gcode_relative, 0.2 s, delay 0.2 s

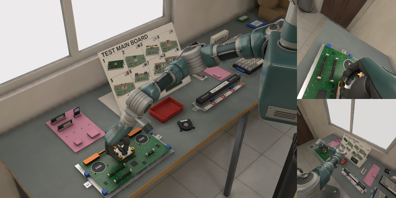R 541 161 858, -5 -6 -100, 73 68 -8, 10, tips 14 32 124, 24 59 125, 6 56 124, -10 42 56, -22 42 51. Base. Camera 189 949 1802, 23 -75 -63, -96 -29 0

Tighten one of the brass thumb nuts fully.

G91 G1 X12.4 Y-7.8 Z1.0 A-0.2 B-0.2 C16.9 S15.6
M100 (index) 0.0 1.8 -0.2
M100 (middle) 0.0 3.5 0.9
M100 (ring) 0.0 -1.1 5.2
M100 (little) 0.3 -1.2 4.7
